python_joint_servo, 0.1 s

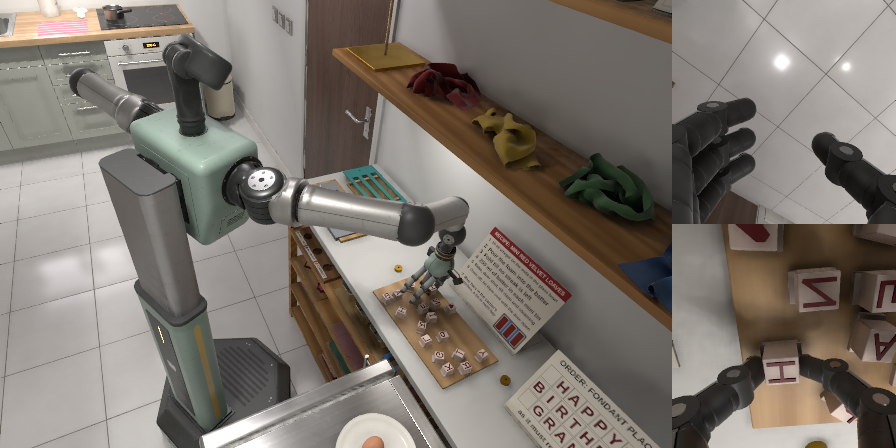R joints 104 70 -129 81 -68 11 -59, 462 -559 64, -5 2 -100, -93 35 5, 18, tips 0 -20 144, 23 98 133, 0 15 145, -23 99 132. L joints 44 98 -86 84 -49 10 0, 250 699 -5, -1 0 -100, -19 98 1, 40, tips 0 29 145, 23 -28 147, 0 -28 147, -23 -28 147. Torso joints 805. Base. Camera -474 -857 1104, 60 45 -66, 64 -76 6
right.servo_j([1.816, 1.221, -2.250, 1.408, -1.184, 0.184, -1.027])
right.gripper.move(0.018)
right.move_thumb(0.000, -0.020, 0.144)
right.move_index(0.023, 0.098, 0.133)
right.move_middle(0.000, 0.015, 0.145)
right.move_ring(-0.023, 0.099, 0.132)
left.servo_j([0.761, 1.712, -1.508, 1.459, -0.847, 0.172, 0.009])
left.gripper.move(0.040)
left.move_thumb(0.000, 0.029, 0.145)
left.move_index(0.023, -0.028, 0.147)
left.move_middle(0.000, -0.028, 0.147)
left.move_ring(-0.023, -0.028, 0.147)
torso.move(0.805)
base.move(0.000, 0.000, 0.000)

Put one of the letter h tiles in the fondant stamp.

right.servo_j([1.849, 1.233, -2.239, 1.421, -1.224, 0.181, -1.032])
right.gripper.move(0.003)
right.move_thumb(0.000, 0.001, 0.134)
right.move_index(0.023, 0.091, 0.138)
right.move_middle(0.000, -0.015, 0.128)
right.move_ring(-0.023, 0.093, 0.137)
left.move_index(0.023, -0.027, 0.147)
left.move_middle(0.000, -0.027, 0.147)
left.move_ring(-0.023, -0.027, 0.147)
